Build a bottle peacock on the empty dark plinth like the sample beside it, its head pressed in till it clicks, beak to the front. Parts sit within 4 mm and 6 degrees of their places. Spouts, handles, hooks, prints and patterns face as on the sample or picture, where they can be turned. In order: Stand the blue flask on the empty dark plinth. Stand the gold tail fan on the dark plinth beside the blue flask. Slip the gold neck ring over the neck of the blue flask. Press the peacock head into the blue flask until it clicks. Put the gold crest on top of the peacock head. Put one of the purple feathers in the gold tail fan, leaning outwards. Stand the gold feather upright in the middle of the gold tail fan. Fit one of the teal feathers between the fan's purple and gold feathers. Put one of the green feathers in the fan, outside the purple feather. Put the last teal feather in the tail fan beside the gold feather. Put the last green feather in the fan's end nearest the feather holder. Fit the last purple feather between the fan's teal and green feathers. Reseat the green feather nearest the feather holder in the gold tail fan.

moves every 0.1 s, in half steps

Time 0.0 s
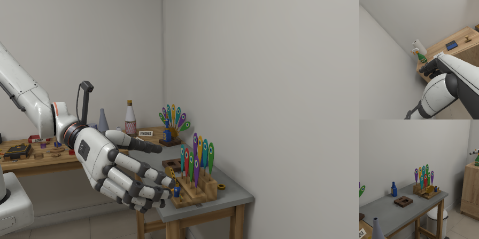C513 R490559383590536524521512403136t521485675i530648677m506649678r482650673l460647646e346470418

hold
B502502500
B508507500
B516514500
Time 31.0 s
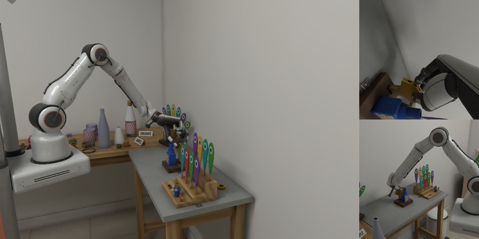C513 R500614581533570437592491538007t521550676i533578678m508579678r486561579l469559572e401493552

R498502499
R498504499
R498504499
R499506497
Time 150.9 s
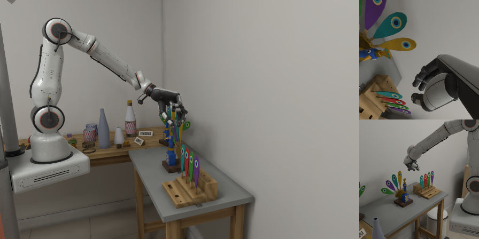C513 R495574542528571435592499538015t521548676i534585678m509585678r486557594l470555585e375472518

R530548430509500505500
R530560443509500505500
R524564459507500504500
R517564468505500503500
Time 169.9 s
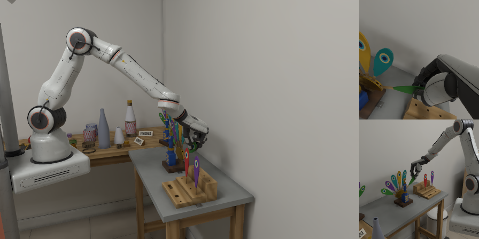C513 R516601537496597525594495535000t520557677i534577678m510576678r485561580l469559572e405482507

R496498500500498500500t503527489i497488495m498483491
Rt505538483i496482493m497478488
R495500504500498500500t505539482i496482492m497478487
R495504509
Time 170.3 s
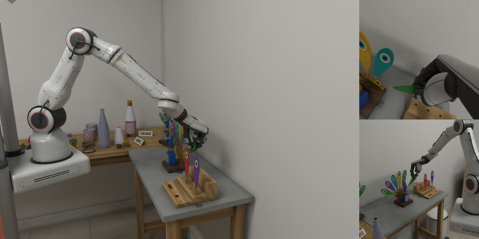C513 R516601537496597525593495536000t521557677i533577678m510576678r485561580l469559572e405482507

R494506511500498500500
R493508512
R492508514500498500500
R492508514498498499500
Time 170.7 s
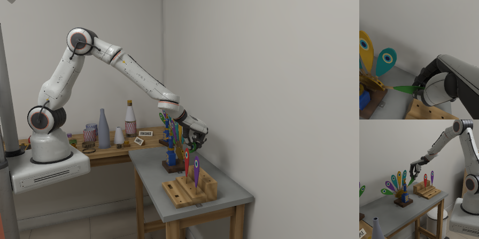C513 R515602539496597524593495537000t520557677i533576677m509576677r485561580l469559572e405482507

R491508513
R492506511500498500500
R493506512
R493508512501498498500
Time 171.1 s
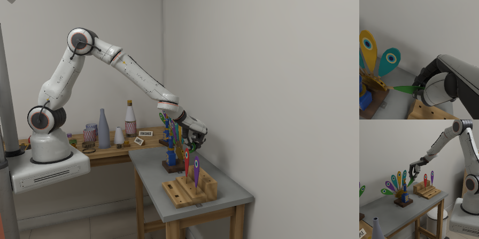C513 R515603541496597524593495537000t520557677i533576677m509576677r485561580l469559572e405482508

R493508512
R493506512498498499500
R492506514
R492508514500498500500
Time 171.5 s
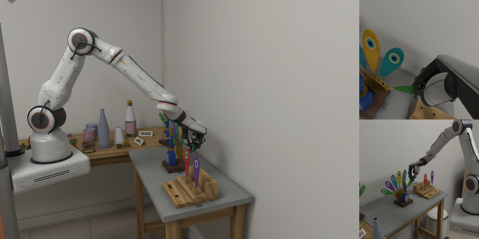C513 R514604543497597523592494538000t520557677i533576677m509576677r485561580l469559572e405482509

R491510513
R497498501500500500500
R496500498
hold
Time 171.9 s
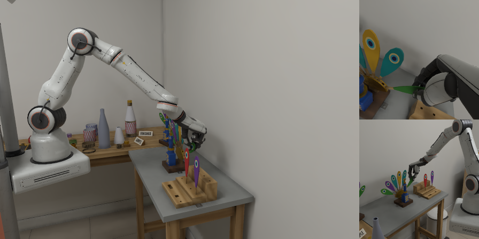C513 R514603543497597523592494539000t520557677i533576677m509576677r485561580l469559572e405482509

hold
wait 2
R496502503500498500500t505535485i497485493m498479488
Rt502516494i499493497m499490495
R496502500t499500500i500501500m499500500
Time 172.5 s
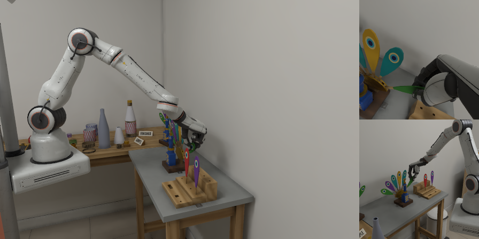C513 R514604543497597523592494539000t520556677i533577677m510576677r485561580l469559572e405482509

Rt499499500m499501500
Rt500499500i500502500m500502500
Rt500499500i500502500m499502500
Rt500497500i500504500m499504500
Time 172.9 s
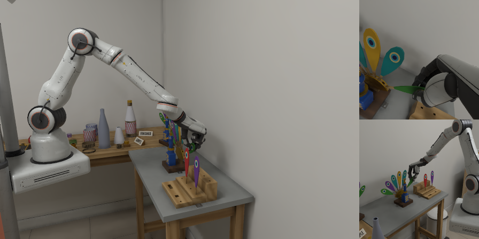C513 R514604543497597524592494539004t520554677i533580677m509579678r485561580l469559572e405482509

Rt501492499i500507500m500507500r500499502l501498505
Rt501493499r500497509l500498504
Rt501496499i500502500r501498506l500497508
Rt501499500l500499505
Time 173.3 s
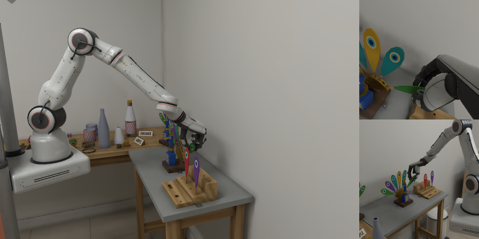C513 R514604543497597524592494539016t520547676i533586677m509585678r486558586l469557577e405482509

Rr500498505l501500504
Rl501500502
Rl501500502
Rr500500503l501500502
Rr500501502l501500502
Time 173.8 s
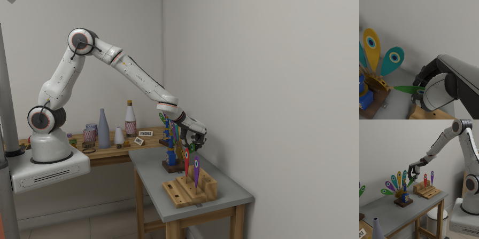C513 R514604543497597523592494539016t521547676i533584677m509585678r486556592l470556583e405482509

R499494497r500501502
R502488492l500499501
R504476484
R507466474
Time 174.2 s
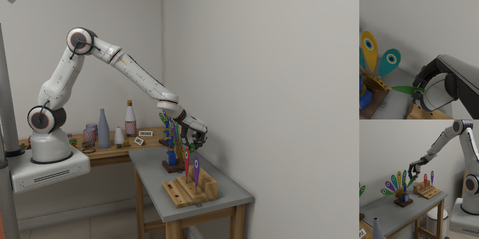C513 R515601540497597523592494539016t521547676i533584677m509585678r486557594l469555584e405482508

R511456463
R513452455497500501500
R510456442494500499500
R505464430488502498500
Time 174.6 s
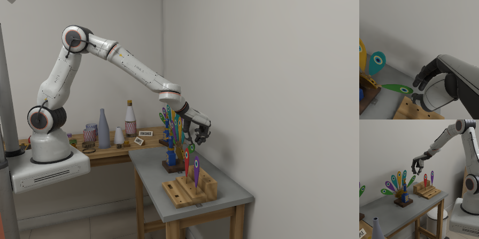C513 R517592529497598520592494539016t521547676i533584677m509585678r486557594l469555584e402480505

R498472419484502496500
R495476411480502494500
R492484405476504494500
R493486406476504494500
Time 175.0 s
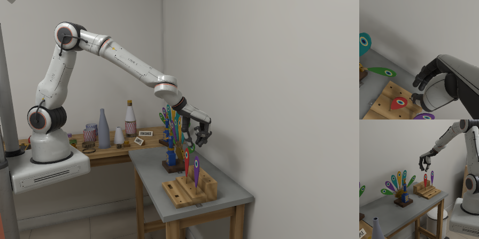C513 R517587508502600506593496538016t521547676i533584677m509585678r486557594l469555584e396478502

R494492413478502495500
R496502426481502497500
R497520446486502497500
R499536463
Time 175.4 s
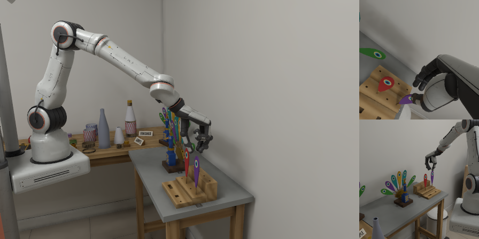C513 R516589493504600494593498537016t521547676i533584677m509585678r486557594l469555584e395477500

R501548478496500500500
R503552486
R502550492
R501544494
